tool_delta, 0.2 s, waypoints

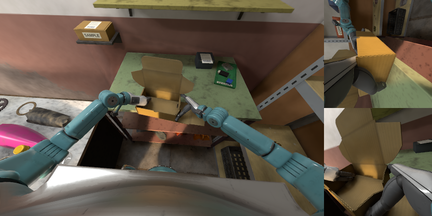R 71 504 333, -82 57 5, 4 -3 100, 96, tips 17 -32 110, 18 127 109, 4 122 114. L -108 519 399, 10 71 70, -99 -1 14, 8, tips 18 -33 124, 21 -55 123, 4 -57 124. Base. Head 4 57. Camera 1341, 0 84 54, 100 0 0

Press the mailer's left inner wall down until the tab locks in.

R501503502500500501500t503504502i501500501m500500500 L510497516501492501492t497492498i500498502m500500500 B500500500
